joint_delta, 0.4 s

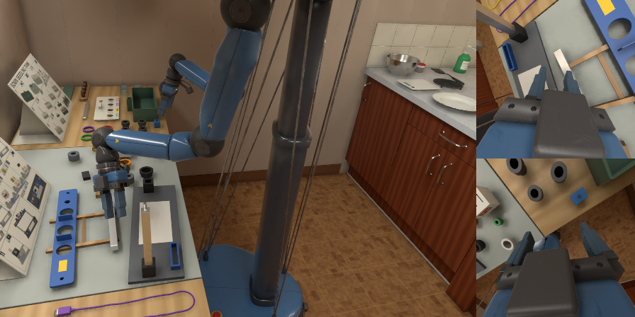R joints 43 -4 105 12 -91 -32, 378 -431 128, 26 3 -97, -16 -98 -8, 94. L joints -12 6 81 -31 -106 74, 410 257 90, -22 55 -81, 86 -28 -43, 37. Torso joints 820. Base. Camera 112 1088 813, -5 -85 -52, -100 1 8

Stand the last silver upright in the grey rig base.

L496507500520511678500 B500500500
